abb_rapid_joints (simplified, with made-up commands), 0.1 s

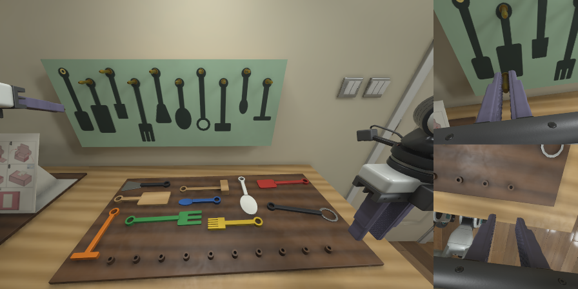R joints 112 74 -91 121 -74 105 -132, 352 -330 179, 0 0 -100, 2 -100 0, 34. L joints 125 80 -98 92 81 -50 17, 618 494 389, 92 0 -39, 0 -100 0, 11. Torso joints 313. Base. Head -1 27. Camera 161 -1 492, 89 -1 -45, -1 -100 0
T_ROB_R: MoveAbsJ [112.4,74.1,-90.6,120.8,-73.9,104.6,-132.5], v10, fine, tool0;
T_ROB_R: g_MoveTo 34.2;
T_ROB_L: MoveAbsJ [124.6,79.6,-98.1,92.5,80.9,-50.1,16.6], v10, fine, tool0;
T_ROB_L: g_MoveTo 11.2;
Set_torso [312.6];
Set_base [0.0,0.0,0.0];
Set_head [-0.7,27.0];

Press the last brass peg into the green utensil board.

T_ROB_L: MoveAbsJ [121.2,77.1,-96.9,84.3,82.8,-37.9,11.4], v400, fine, tool0;
T_ROB_L: g_MoveTo 0.2;
Set_base [0.1,0.0,0.0];
